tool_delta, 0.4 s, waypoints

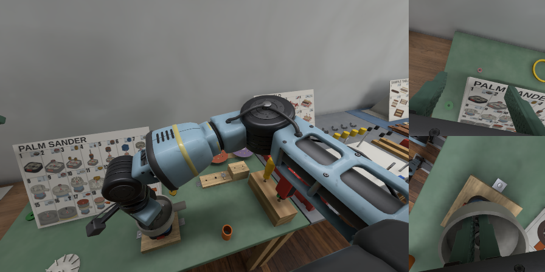R -166 454 187, -1 100 0, -88 -1 48, 8. L -603 197 332, -16 83 54, 96 0 28, 78. Base. Head -16 36. Camera 566, 0 59 80, 100 0 0

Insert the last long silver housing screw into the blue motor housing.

R500500503500500500492 B500500500
